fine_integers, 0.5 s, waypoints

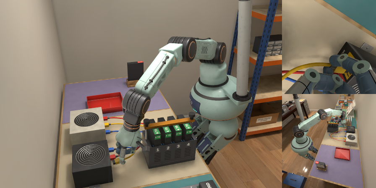R 529 466 78, 21 -2 -98, 98 0 21, 17, tips 0 28 102, 10 4 146, -10 4 146. Base. Camera 602 1166 757, -17 -85 -49, -98 21 -2
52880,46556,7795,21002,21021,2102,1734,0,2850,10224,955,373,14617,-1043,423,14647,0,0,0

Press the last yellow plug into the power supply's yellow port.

52817,46707,6416,20372,20641,2703,261,0,2852,10198,-411,360,13973,287,156,14041,-4,5,2
